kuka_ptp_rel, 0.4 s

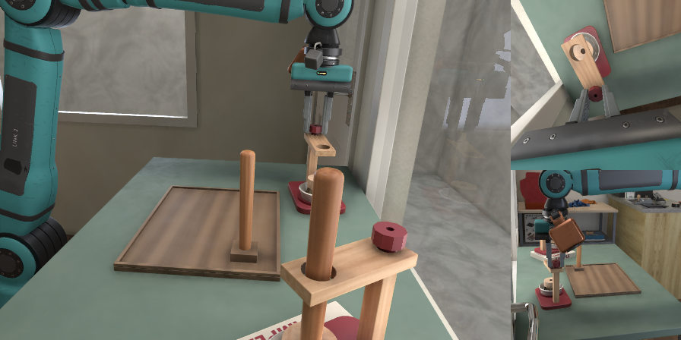R joints 0 8 87 0 85 -89, 745 -3 139, 0 0 -100, -100 1 0, 23. Camera 695 -722 299, -9 94 -34, 99 11 4

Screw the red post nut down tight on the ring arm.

PTP_REL {A1 0.04, A2 -0.02, A3 0.02, A4 0.10, A5 -0.02, A6 24.34}
GRIP(33.5)
